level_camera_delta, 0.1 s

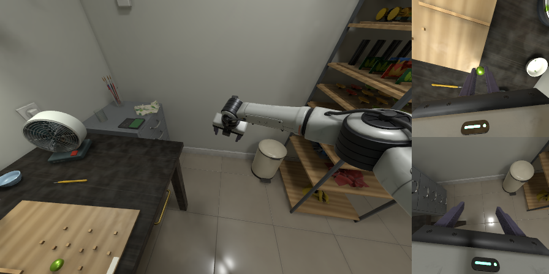R 105 443 525, 7 85 52, 93 14 -35, 96. L -702 446 193, 0 100 0, -95 0 -33, 24. Base. Camera 529, 0 65 76, 100 0 0

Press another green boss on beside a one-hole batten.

R500500500 L499500499500501501476 B500500500
